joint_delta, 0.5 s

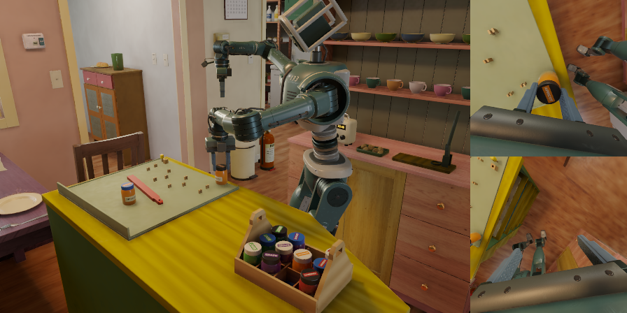R joints 138 62 -123 109 -67 94 -138, 399 -310 302, 0 0 -100, 0 -100 0, 110. L joints 81 34 -94 109 80 -84 -3, 405 103 82, 0 0 -100, -98 -19 1, 42. Torso joints 474. Base. Camera 366 1465 624, -1 -94 -34, -100 2 -1

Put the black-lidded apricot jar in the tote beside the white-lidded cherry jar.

L543635546584555452506490 B500500500
